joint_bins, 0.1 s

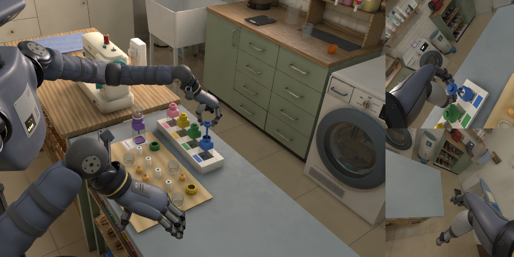R joints 41 75 -13 118 72 -90 31, 474 -385 378, 0 0 -100, 100 0 0, 96, tips 15 -12 123, 21 106 124, 4 106 125, -13 107 122, -28 104 102. L joints 56 38 -47 85 39 -75 36, 668 255 206, 0 0 -100, -100 -5 0, 27, tips 15 -24 124, 24 -66 125, 6 -67 125, -10 -42 56, -22 -42 51. Torso joints 817. Base. Camera 507 -902 987, 7 82 -57, 100 -6 4

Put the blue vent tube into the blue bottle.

128 128 128 128 128 128 128 255 128 128 128 128 128 128 128 128 128 128 128 128 128 128 128 124 127 127 125 126 133 128 34 128 128 128 128 128 128 128 128 128 128 128 128 128 128 128 128 128 128 128
